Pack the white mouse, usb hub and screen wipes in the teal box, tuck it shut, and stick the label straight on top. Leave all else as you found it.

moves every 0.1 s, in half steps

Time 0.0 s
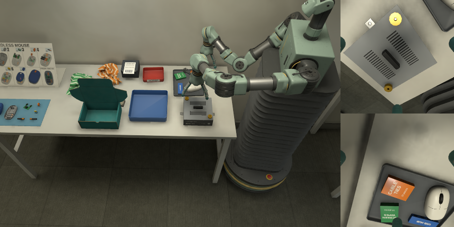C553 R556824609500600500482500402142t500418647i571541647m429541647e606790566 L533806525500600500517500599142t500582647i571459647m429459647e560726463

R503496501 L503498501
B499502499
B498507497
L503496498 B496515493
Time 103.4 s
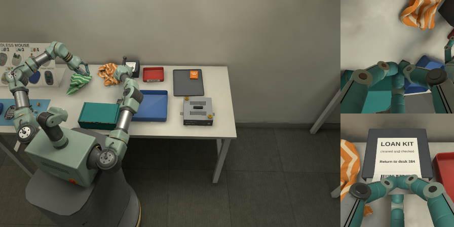C553 R422828594503564577585538465000t500493647i506503646m492505646e445771484 L361809567550587500543475587000t500509647i506497647m493497647e284766514

R501424478 L501496495
R500404469t500508496i492496495m508494495
R496382463500498500500t500507496i493497496m507495496e513416476
R486372453
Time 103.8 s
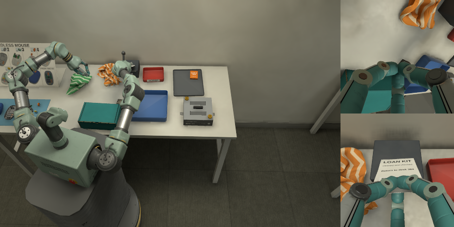C553 R422814590503564577586538465000t500494647i507503646m493505646e448762481 L361809567550587500543475587000t500509647i506497647m493497647e284766514

R457386432
R429412412
R402442395
R388464387500498500500
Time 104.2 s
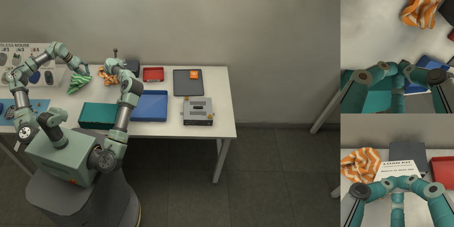C553 R411800577502564577586538466000t500494647i507503646m493505646e448745475 L361809567550587500543475587000t500509647i506497647m493497647e284766514

R380478385
R380484385
R381486387
R386486391
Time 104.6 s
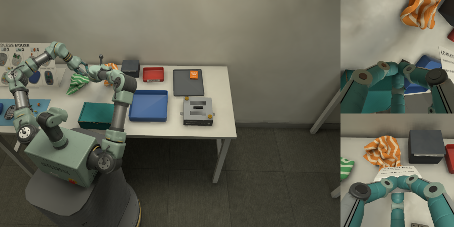C553 R393798560501564577586538466000t500494647i507503646m493505646e442734471 L361809567550587500543475587000t500509647i506497647m493497647e284766514

R405490408
R426492427
R456494454
R477496474498498501500
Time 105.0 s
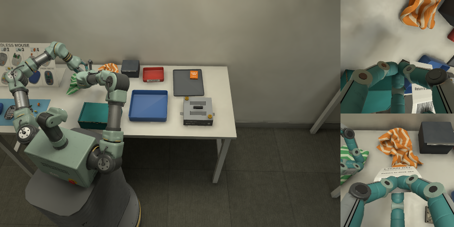C553 R382797550502564577586538466000t500494647i507503646m493505646e434729469 L361809567550587500543475587000t500509647i506497647m493497647e285766514

hold
hold
hold
hold
B497499499
